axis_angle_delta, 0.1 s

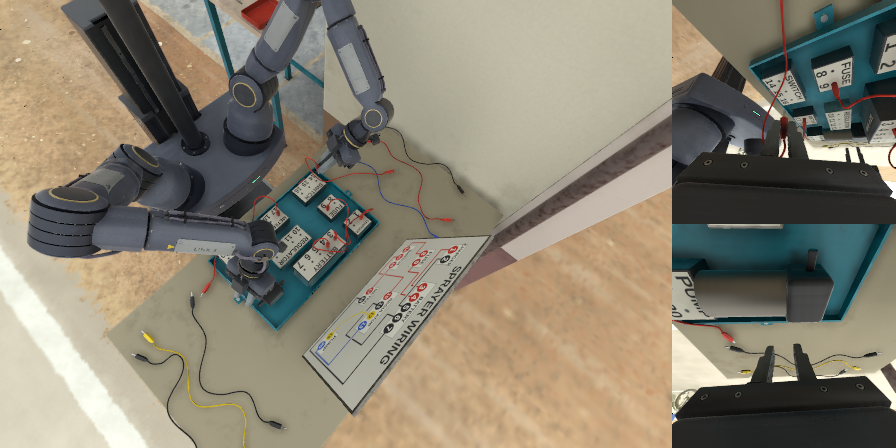R 455 -211 91, 5 -47 -88, 100 10 0, 26. L 346 184 140, -31 -55 -78, 87 -48 0, 10. Base. Camera 689 -186 946, -22 31 -93, 73 68 5

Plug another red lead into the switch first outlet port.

right position: 0.0 0.0 0.0
left position: -1.0 -1.7 -3.7; rotation: -0.87 0.43 -0.23 3.5; gripper: 0.0
base: 0.0 0.0 0.0
